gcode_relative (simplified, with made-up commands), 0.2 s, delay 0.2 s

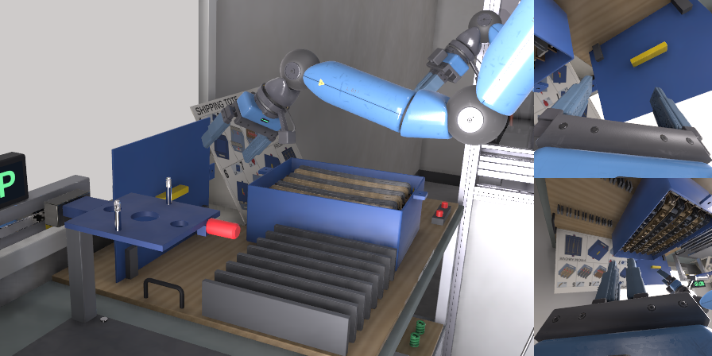R 538 -121 307, 41 52 -75, -79 61 0, 16. L 681 373 237, 63 19 -75, 22 89 41, 94. Base. Camera -178 1218 549, 64 -71 -30, -74 -67 3

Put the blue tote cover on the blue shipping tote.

T2 G91 G1 X7.9 Y25.8 Z-27.9 A-8.4 B-5.7 C8.6 S94.0
